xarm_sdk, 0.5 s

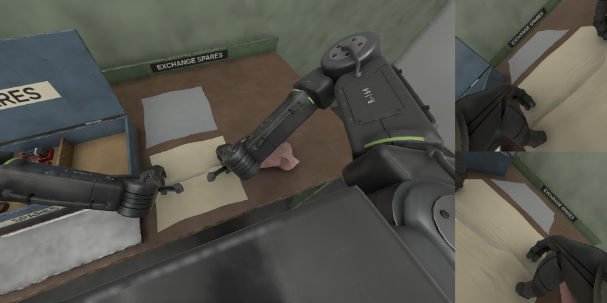R 383 -107 12, 0 0 -100, 100 0 0, 44, tips 12 9 104, 20 65 105, 5 67 105, -8 34 56, -18 32 50. L 381 103 12, 0 0 -100, -100 0 0, 44, tips 12 -9 104, 20 -65 105, 6 -67 105, -8 -33 55, -18 -33 50. Base. Head -20 58. Camera 117 -23 540, 50 -18 -85, -34 -94 0
right.set_servo_cartesian([383.0, -106.8, 12.3, 179.9, -0.2, 90.2])
right.set_gripper_position(465)
right.move_thumb(12.1, 9.1, 104.3)
right.move_index(20.0, 64.7, 105.1)
right.move_middle(5.3, 67.0, 104.6)
right.move_ring(-8.1, 34.0, 55.6)
right.move_little(-17.9, 32.4, 49.6)
left.set_servo_cartesian([381.3, 102.7, 12.3, -179.8, 0.1, -90.0])
left.set_gripper_position(467)
left.move_thumb(12.0, -9.2, 104.3)
left.move_index(19.5, -64.8, 105.0)
left.move_middle(5.5, -67.5, 104.5)
left.move_ring(-8.0, -33.4, 55.3)
left.move_little(-17.9, -33.0, 50.1)
base.move(0.0, 0.0, 0.0)
head.move(-19.9, 58.0)

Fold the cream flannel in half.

right.set_servo_cartesian([382.9, -106.9, 10.3, 180.1, -0.1, 90.2])
right.set_gripper_position(313)
right.move_thumb(12.3, 16.9, 104.3)
right.move_index(20.1, 57.1, 105.1)
right.move_middle(5.4, 59.5, 104.6)
right.move_ring(-8.1, 34.0, 55.7)
right.move_little(-17.5, 32.4, 48.9)
left.set_servo_cartesian([381.2, 102.9, 9.9, -180.0, 0.1, -90.0])
left.set_gripper_position(316)
left.move_thumb(12.3, -17.1, 104.3)
left.move_index(19.5, -57.6, 105.0)
left.move_middle(5.5, -59.9, 105.5)
left.move_ring(-8.0, -33.3, 55.3)
left.move_little(-17.4, -33.0, 49.4)
base.move(-0.1, 0.1, 0.0)
